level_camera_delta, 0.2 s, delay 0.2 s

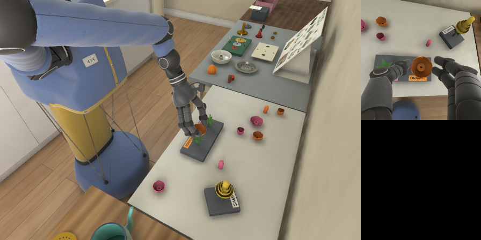R 73 625 597, 42 84 -35, -50 -11 -86, 52, tips 0 -35 180, 15 41 179, -15 39 181. Base. Camera 749, 0 70 71, 100 0 0

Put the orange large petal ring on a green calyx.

R500521500500500500496t500502500i500500500m500496499 B500500500
